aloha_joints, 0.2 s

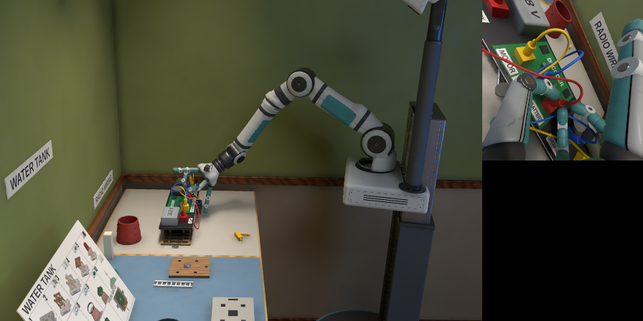R joints 6 51 95 114 35 -50, 790 63 111, 69 46 -55, 53 -85 -4, 24, tips 0 -20 133, 113 -37 129, 12 16 133, -12 16 132, -111 -36 131. Torso joints 707. Base. Camera 165 1856 902, 21 -92 -33, -97 -23 3
[0.096, 0.890, 1.661, 1.983, 0.611, -0.866, 0.15, 0.000, -0.020, 0.133, 0.113, -0.037, 0.129, 0.012, 0.016, 0.133, -0.012, 0.016, 0.132, -0.111, -0.036, 0.131, 0.707, 0.000, 0.000, 0.000]

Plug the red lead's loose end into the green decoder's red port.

[0.113, 0.826, 1.722, 1.947, 0.608, -0.845, 0.15, 0.000, -0.020, 0.133, 0.113, -0.037, 0.129, 0.012, 0.016, 0.133, -0.013, 0.017, 0.133, -0.113, -0.037, 0.128, 0.707, 0.000, 0.000, 0.000]
